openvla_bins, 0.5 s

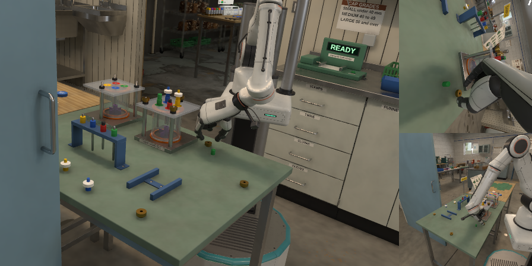R 39 15 1494, -12 60 79, -99 -8 -9, 21, tips 22 36 176, 21 96 178, 9 62 106, -14 57 94, -30 56 84. Base. Camera 611, 11 -92 -37

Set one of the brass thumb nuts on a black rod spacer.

127 128 129 128 128 128 40 128 128 128 128 128 128 128 128 128 128 128 128 128 128 128 128 128 128
